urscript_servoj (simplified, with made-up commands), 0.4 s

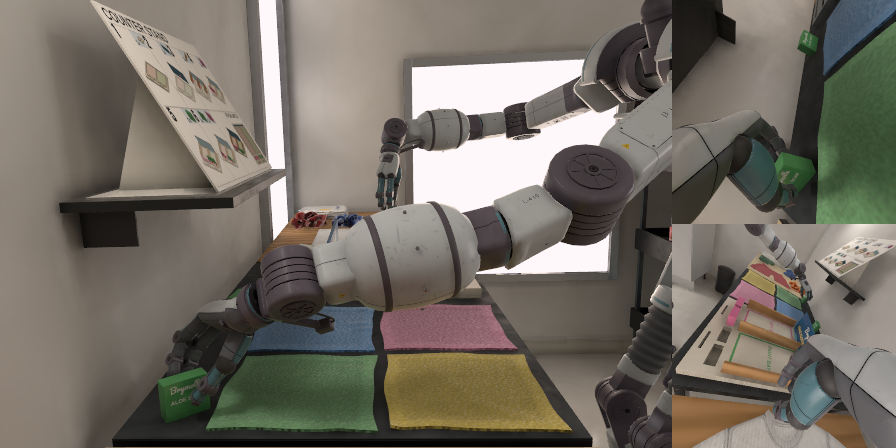R joints 60 71 -47 87 109 -70 -65, 644 -487 178, 1 -1 -100, 34 94 0, 25, tips 21 35 153, 30 81 155, 6 81 155. L joints 70 32 -38 33 94 -36 -96, 991 487 52, 53 22 -82, -61 77 -19, 46, tips 21 -25 153, 30 -92 154, 6 -91 155. Torso joints 527. Base. Camera 703 1246 434, 7 -98 -18, -100 -6 -4
right: servoj([1.0528, 1.2307, -0.8288, 1.5181, 1.9026, -1.2198, -1.1391])
right: rq_move(202)
right: set_thumb([0.021, 0.035, 0.153])
right: set_index([0.030, 0.081, 0.155])
right: set_middle([0.006, 0.081, 0.155])
left: servoj([1.2280, 0.5544, -0.6600, 0.5745, 1.6388, -0.6209, -1.6736])
left: rq_move(156)
left: set_thumb([0.021, -0.025, 0.153])
left: set_index([0.030, -0.092, 0.154])
left: set_middle([0.006, -0.091, 0.155])
set_torso([0.527])
set_base([0.000, 0.000, 0.0000])

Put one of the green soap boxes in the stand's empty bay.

right: set_thumb([0.021, 0.036, 0.153])
right: set_index([0.030, 0.082, 0.155])
left: servoj([1.2285, 0.5489, -0.6559, 0.5624, 1.6419, -0.6196, -1.6858])
left: rq_move(158)
left: set_middle([0.006, -0.090, 0.155])
set_base([0.000, 0.000, 0.0001])
